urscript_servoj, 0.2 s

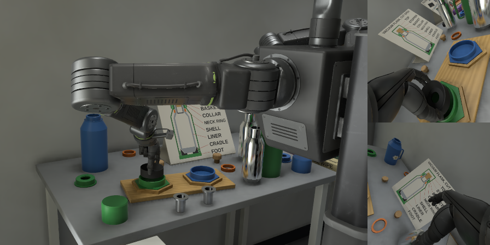R joints 130 61 -124 131 73 -59 64, 462 -191 262, -1 0 -100, 98 19 -1, 81, tips 12 -11 103, 20 89 104, 5 90 106, -8 34 56, -18 33 50. L joints 95 64 -121 119 63 -31 23, 455 191 81, 0 0 -100, -71 71 0, 64, tips 12 -1 105, 20 -78 105, 5 -79 105, -8 -35 47, -18 -35 43. Torso joints 685. Base. Camera -421 786 501, 75 -61 -26, -62 -78 3
servoj([2.2761, 1.0571, -2.1674, 2.2796, 1.2694, -1.0373, 1.1101]) # right
rq_move(0) # right
set_thumb([0.012, -0.011, 0.103]) # right
set_index([0.020, 0.089, 0.104]) # right
set_middle([0.005, 0.090, 0.106]) # right
set_ring([-0.008, 0.034, 0.056]) # right
set_little([-0.018, 0.033, 0.050]) # right
servoj([1.6496, 1.1172, -2.1078, 2.0838, 1.1050, -0.5330, 0.3947]) # left
rq_move(52) # left
set_thumb([0.012, -0.001, 0.105]) # left
set_index([0.020, -0.078, 0.105]) # left
set_middle([0.005, -0.079, 0.105]) # left
set_ring([-0.008, -0.035, 0.047]) # left
set_little([-0.018, -0.035, 0.043]) # left
set_torso([0.685])
set_base([0.000, 0.000, 0.0000])

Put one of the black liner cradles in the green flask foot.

set_thumb([0.013, -0.011, 0.103]) # right
servoj([1.6455, 1.1093, -2.1323, 2.0784, 1.0699, -0.5111, 0.4222]) # left
rq_move(99) # left
set_thumb([0.013, -0.019, 0.105]) # left
set_index([0.019, -0.067, 0.105]) # left
set_middle([0.005, -0.072, 0.105]) # left
set_little([-0.017, -0.034, 0.043]) # left
